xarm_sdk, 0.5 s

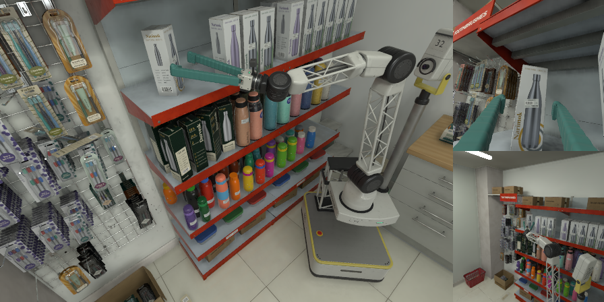R 207 -958 1640, -18 -96 21, -98 19 0, 134. Camera 1188 -619 1955, -77 -15 -62, -13 99 -9
arm.set_servo_cartesian([207.3, -957.6, 1640.4, 1.1, -78.1, 78.1])
arm.set_gripper_position(601)

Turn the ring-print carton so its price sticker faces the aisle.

arm.set_servo_cartesian([188.0, -1039.5, 1644.5, 1.3, -78.0, 77.9])
